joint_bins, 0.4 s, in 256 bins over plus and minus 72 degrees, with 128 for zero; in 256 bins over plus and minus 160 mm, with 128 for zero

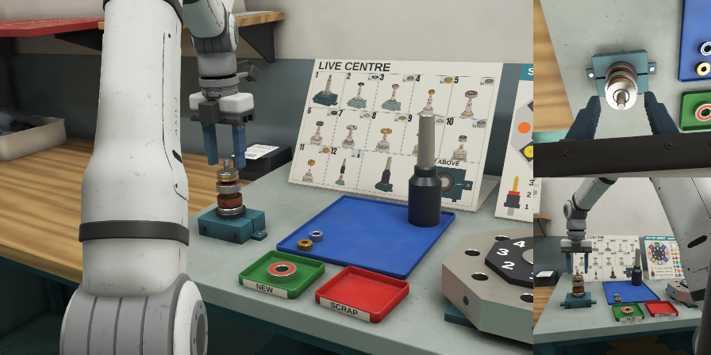R joints -32 24 92 0 64 29, 523 289 144, 0 0 -100, 5 -100 0, 52. Torso joints 425. Base. Camera -218 -379 446, 75 58 -32, 60 -80 -6

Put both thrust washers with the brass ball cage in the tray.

128 130 130 128 124 128 120 128 128 128 128
